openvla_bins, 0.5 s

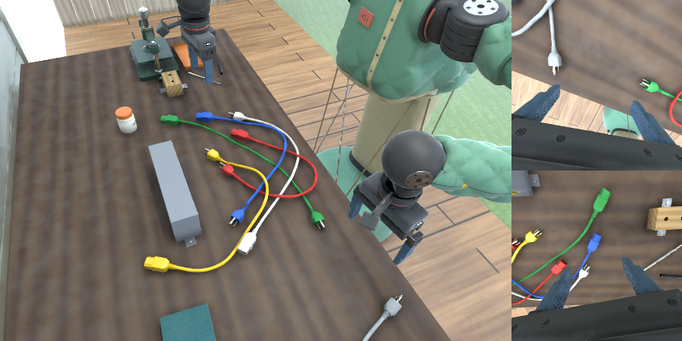R -150 -274 984, -2 67 74, -53 -64 56, 78. L 232 123 688, -1 67 74, -54 -63 56, 110. Camera 712, 1 -67 -74

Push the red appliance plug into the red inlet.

161 168 132 127 153 175 107 128 128 128 128 128 128 255
